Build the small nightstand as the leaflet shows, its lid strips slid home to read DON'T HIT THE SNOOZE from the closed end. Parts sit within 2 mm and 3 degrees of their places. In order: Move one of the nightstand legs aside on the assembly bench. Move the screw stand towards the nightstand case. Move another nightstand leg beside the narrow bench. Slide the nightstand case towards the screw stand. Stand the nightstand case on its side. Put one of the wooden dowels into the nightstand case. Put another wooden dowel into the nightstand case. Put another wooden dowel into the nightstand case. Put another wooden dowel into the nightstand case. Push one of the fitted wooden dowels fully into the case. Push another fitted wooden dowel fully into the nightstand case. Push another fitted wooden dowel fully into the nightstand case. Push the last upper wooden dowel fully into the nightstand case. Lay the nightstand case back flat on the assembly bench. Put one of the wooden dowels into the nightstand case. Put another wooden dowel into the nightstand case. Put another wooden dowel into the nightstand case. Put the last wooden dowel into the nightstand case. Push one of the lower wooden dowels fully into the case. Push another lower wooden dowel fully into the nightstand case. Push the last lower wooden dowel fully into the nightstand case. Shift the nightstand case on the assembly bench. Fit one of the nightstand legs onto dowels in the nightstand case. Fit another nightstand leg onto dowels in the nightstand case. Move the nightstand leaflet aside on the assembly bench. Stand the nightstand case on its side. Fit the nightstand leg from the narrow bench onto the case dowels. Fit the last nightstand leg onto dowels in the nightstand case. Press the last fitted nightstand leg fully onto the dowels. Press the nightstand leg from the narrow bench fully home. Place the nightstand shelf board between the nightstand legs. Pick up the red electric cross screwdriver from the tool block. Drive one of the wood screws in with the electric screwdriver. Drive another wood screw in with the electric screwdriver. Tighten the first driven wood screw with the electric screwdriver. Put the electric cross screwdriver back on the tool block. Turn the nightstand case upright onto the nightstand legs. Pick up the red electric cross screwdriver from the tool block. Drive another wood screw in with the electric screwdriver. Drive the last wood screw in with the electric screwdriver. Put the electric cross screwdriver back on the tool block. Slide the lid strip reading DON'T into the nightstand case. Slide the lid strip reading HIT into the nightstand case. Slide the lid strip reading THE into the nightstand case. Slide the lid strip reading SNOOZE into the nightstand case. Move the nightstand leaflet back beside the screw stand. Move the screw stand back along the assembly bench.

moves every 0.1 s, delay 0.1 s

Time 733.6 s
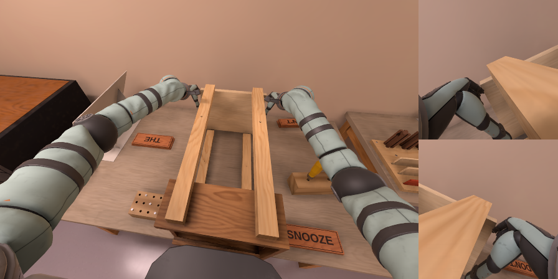C550 R558615393466590526529484594061t513490603i508591602m505537562e579587286 L487614407541590513495517402061t513510603i508409602m505464562e431570313 E508544

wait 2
R488493493 L511494487501505499500e498498501
R487492488501494499500 L510494482
R487493485i523494502 L509495479
R487493484i523494502 L509495478i523505502
R487494484i523494502 L510495479
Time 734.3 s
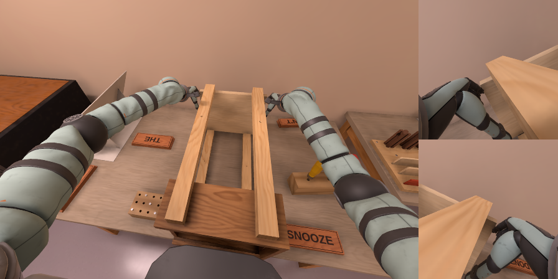C550 R557614389467591526529484594061t513490603i508591602m505537562e581590284 L487614402542590514495517402061t513510603i508409602m505464562e425570312 E508544

R487495485i523494502e506504495 L510496479
R487495484i523494502 L509496477
R487496480 L509496474i523505502
R485495474 L508495470i523505502
R484495469 L507496465
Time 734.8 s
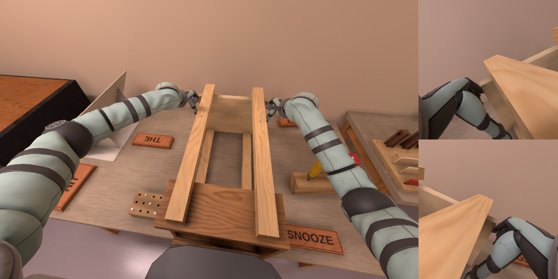C550 R556613380467591526529484594061t513490603i508592602m505537562e585595278 L485614393542590514496517402062t513510603i508409602m505464562e416571309 E508544

R484494468500494500500i522493502 L507496462499506499500
R484494468499494500500i522493502 L507495462498506499500e484497493
R484495468497494500500i522492502 L507495463498506500500i523508503
R485495468497494501500i522492503 L506497463497506500500
R485495469497493501500 L506497464496507500500i522510503
